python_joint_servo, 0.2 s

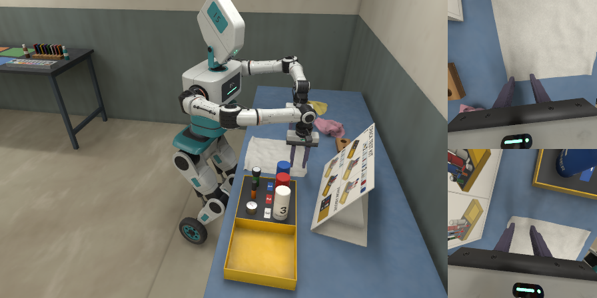R joints 101 27 -101 64 -77 89 -74, 580 -199 56, -2 3 -100, -94 -34 1, 42. L joints 100 17 -95 82 -80 88 -5, 495 40 56, 0 -3 -100, -94 -34 1, 42. Torso joints 280. Base. Camera 813 -1298 888, -40 72 -57, 88 48 -1
right.servo_j([1.761, 0.474, -1.757, 1.110, -1.337, 1.559, -1.297])
right.gripper.move(0.042)
left.servo_j([1.744, 0.294, -1.655, 1.434, -1.392, 1.529, -0.096])
left.gripper.move(0.042)
torso.move(0.280)
base.move(0.000, 0.000, 0.000)

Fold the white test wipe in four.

right.servo_j([1.737, 0.416, -1.756, 1.005, -1.348, 1.548, -1.342])
left.servo_j([1.727, 0.284, -1.662, 1.372, -1.409, 1.520, -0.147])
